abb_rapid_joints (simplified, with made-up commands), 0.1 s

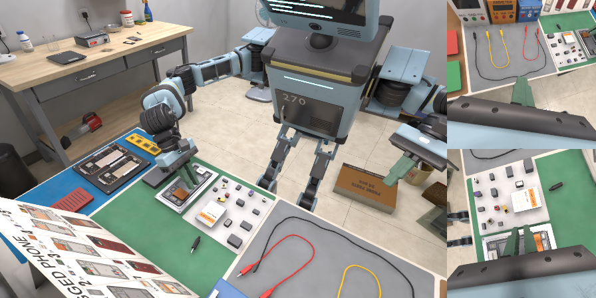R joints 112 32 -76 69 -76 78 -54, 634 -142 920, 2 50 -87, 100 -2 1, 11. L joints 94 81 -41 134 86 -74 -153, 457 305 1042, 58 -27 -77, -44 -90 -1, 0. Torso joints 373. Base. Camera 984 209 1452, -63 -44 -64, -57 82 0
T_ROB_R: MoveAbsJ [111.7,31.8,-76.4,69.4,-76.1,77.9,-53.8], v10, fine, tool0;
T_ROB_R: g_MoveTo 11.1;
T_ROB_L: MoveAbsJ [93.9,81.1,-41.4,134.3,85.5,-74.0,-152.5], v10, fine, tool0;
T_ROB_L: g_MoveTo 0.0;
Set_torso [373.4];
Set_base [0.0,0.0,0.0];

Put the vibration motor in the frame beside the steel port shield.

T_ROB_R: MoveAbsJ [112.4,32.1,-78.9,79.3,-77.6,74.2,-44.3], v400, fine, tool0;
T_ROB_R: g_MoveTo 25.3;
